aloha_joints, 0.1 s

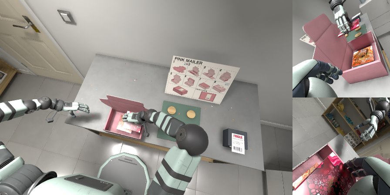R joints 119 18 23 108 -11 -16 -90, 428 -47 969, -1 4 -100, -1 100 4, 81, tips 13 -21 98, 18 96 100, 4 96 102, -11 96 99. L joints 132 58 -1 106 -12 -34 -93, 403 277 966, -12 -28 -95, -52 84 -18, 78, tips 12 6 105, 17 -84 105, 4 -85 106, -11 -85 102. Torso joints 830. Base. Camera 253 -172 1819, 38 9 -92, 24 -97 0
[2.301, 1.012, -0.023, 1.859, -0.203, -0.585, -1.624, 0.97, 0.012, 0.006, 0.105, 0.017, -0.084, 0.105, 0.004, -0.085, 0.106, -0.011, -0.085, 0.102, 2.078, 0.308, 0.409, 1.882, -0.189, -0.288, -1.570, 1.00, 0.013, -0.021, 0.098, 0.018, 0.096, 0.100, 0.004, 0.096, 0.102, -0.011, 0.096, 0.099, 0.830, 0.000, 0.000, 0.000]

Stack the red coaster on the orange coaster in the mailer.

[2.300, 1.013, -0.023, 1.859, -0.204, -0.586, -1.625, 0.97, 0.013, 0.005, 0.105, 0.017, -0.084, 0.105, 0.004, -0.085, 0.105, -0.011, -0.085, 0.102, 1.940, 0.206, 0.456, 1.783, -0.192, -0.211, -1.536, 1.00, 0.010, -0.017, 0.099, 0.018, 0.085, 0.104, 0.004, 0.090, 0.103, -0.010, 0.089, 0.101, 0.831, 0.000, 0.000, 0.000]
